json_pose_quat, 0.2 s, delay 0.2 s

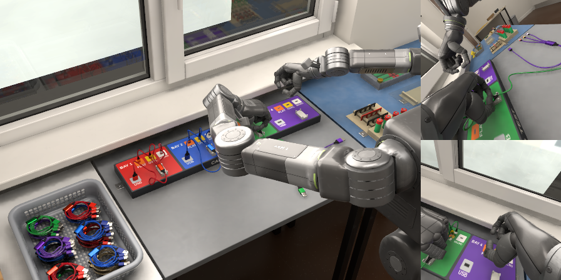R 637 -38 109, 13 40 -91, 99 0 14, 5, tips 18 32 107, 18 62 108, 7 43 75, -10 40 66, -22 39 60. L 580 82 40, 1 -22 -98, 1 98 -22, 0, tips 16 -44 105, 19 -52 107, 7 -46 62, -10 -44 55, -23 -43 50. Base. Camera -456 890 1160, 64 -39 -67, -52 -86 0
{"right": {"position": [0.637, -0.038, 0.109], "rotation": [0.096, -0.680, -0.700, -0.195], "gripper": 0.005, "thumb": [0.018, 0.032, 0.107], "index": [0.018, 0.062, 0.108], "middle": [0.007, 0.043, 0.075], "ring": [-0.010, 0.040, 0.066], "little": [-0.022, 0.039, 0.060]}, "left": {"position": [0.580, 0.082, 0.040], "rotation": [0.006, 0.003, 0.994, -0.109], "gripper": 0.000, "thumb": [0.016, -0.044, 0.105], "index": [0.019, -0.052, 0.107], "middle": [0.007, -0.046, 0.062], "ring": [-0.010, -0.044, 0.055], "little": [-0.023, -0.043, 0.050]}, "base": [0.000, 0.000, 0.000]}

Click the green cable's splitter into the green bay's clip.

{"right": {"rotation": [0.097, -0.680, -0.700, -0.194], "little": [-0.021, 0.039, 0.060]}, "left": {"position": [0.579, 0.084, 0.021], "rotation": [0.006, 0.002, 0.994, -0.108], "thumb": [0.023, -0.068, 0.084], "index": [0.026, -0.028, 0.086], "middle": [0.007, -0.045, 0.062], "little": [-0.022, -0.042, 0.050]}}
